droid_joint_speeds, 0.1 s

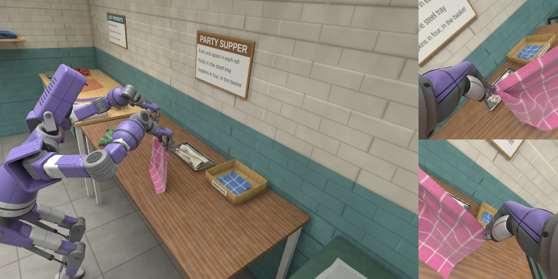R joints 140 44 -86 97 71 -73 48, 625 -145 283, 15 1 -99, 98 13 15, 0, tips 12 41 125, 19 50 125, 4 53 127, -12 47 121. L joints 128 38 -65 96 60 -88 48, 625 137 301, 16 0 -99, -98 6 -16, 0, tips 14 -49 123, 22 -54 127, 3 -47 125, -13 -47 121. Torso joints 341. Base. Camera 346 -1264 937, 37 81 -46, 92 -38 7

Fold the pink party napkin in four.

[0.07, 0.12, 0.07, 0.24, 0.05, -0.14, 0.09, 1.00, 0.000, 0.000, 0.000, 0.000, 0.000, 0.000, 0.000, 0.000, 0.000, 0.000, 0.000, 0.000, 0.06, 0.10, 0.07, 0.36, -0.02, -0.27, 0.36, 1.00, 0.000, 0.000, 0.000, 0.000, 0.000, 0.000, 0.000, 0.000, 0.000, 0.000, 0.000, 0.000, 0.000, 0.000, 0.000, 0.00]
